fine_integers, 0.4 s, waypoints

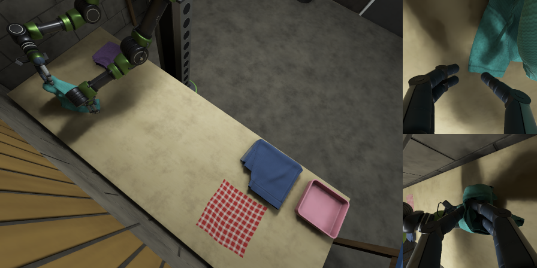R 672 -134 211, 34 54 -77, 5 -83 -56, 0, tips 0 -11 145, 12 3 146, -12 6 147. L 611 27 49, 0 0 -100, -57 -82 0, 37, tips 0 28 146, 12 -26 146, -12 -26 147. Base. Camera 725 783 1113, -33 -15 -93, -60 79 8
67178,-13427,21075,-25056,704,-4540,0,0,-1124,14544,1151,318,14631,-1152,620,14731,61108,2657,4907,29971,-9367,3,3744,0,2805,14584,1152,-2650,14643,-1152,-2648,14653,0,0,0

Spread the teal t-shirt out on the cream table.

67150,-13415,20979,-25040,701,-4519,0,0,1401,13182,1151,-1393,13679,-1152,-1372,13649,61087,2685,3689,29972,-9367,14,3787,0,2783,14617,1152,-2659,14628,-1151,-2683,14661,1,-16,0
